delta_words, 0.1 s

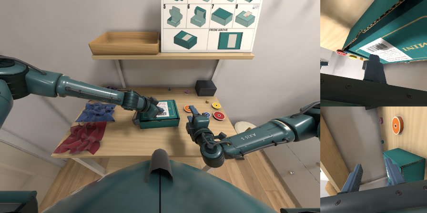R 144 380 327, -7 21 97, 2 98 -21, 50. L 7 424 383, 59 70 41, -56 -1 83, 0. Base. Head 0 46. Camera 528, 0 72 70, 100 0 0

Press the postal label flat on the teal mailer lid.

R down 1 L left 1 down 1 away 1 tipaway 0 B500500500
